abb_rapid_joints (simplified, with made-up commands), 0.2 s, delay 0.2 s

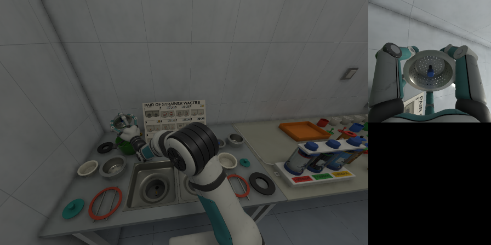R joints -38 31 106 0 -68 36, 658 462 1072, 74 57 35, 13 -64 76, 83, tips 0 -50 146, 42 -14 146, 29 39 146, -29 40 146, -43 -14 146. Torso joints 504. Base. Camera 30 178 1468, 81 -10 -57, -13 -99 0
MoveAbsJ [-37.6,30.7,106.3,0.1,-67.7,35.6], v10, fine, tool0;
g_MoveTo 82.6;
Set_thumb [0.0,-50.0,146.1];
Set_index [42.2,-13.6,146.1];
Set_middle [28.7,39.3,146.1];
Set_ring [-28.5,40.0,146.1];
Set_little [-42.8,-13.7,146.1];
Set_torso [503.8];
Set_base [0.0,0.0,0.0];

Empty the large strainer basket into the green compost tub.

MoveAbsJ [-37.7,26.2,106.3,0.1,-46.7,35.5], v100, fine, tool0;
g_MoveTo 67.7;
Set_thumb [0.0,-46.5,145.5];
Set_index [35.1,-9.9,144.9];
Set_middle [23.4,33.3,144.9];
Set_ring [-23.7,34.8,145.1];
Set_little [-34.6,-10.3,144.2];
Set_base [-0.2,-0.1,0.0];
